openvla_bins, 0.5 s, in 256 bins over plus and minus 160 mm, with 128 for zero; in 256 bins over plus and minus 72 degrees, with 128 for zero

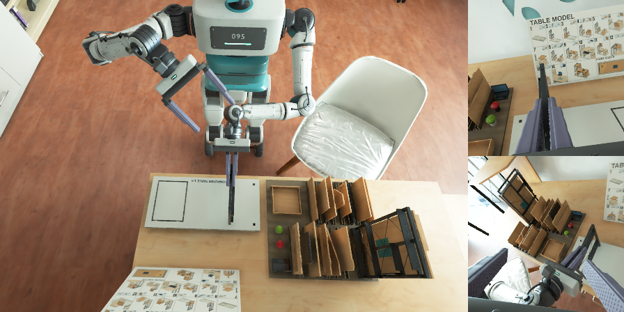R -63 -122 735, 63 65 43, -78 53 33, 128. L -12 101 925, -4 100 7, -100 -4 0, 10. Base. Camera 1108, 2 -44 -90

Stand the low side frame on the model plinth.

128 128 128 128 128 128 255 127 132 137 127 128 127 0 128 128 128
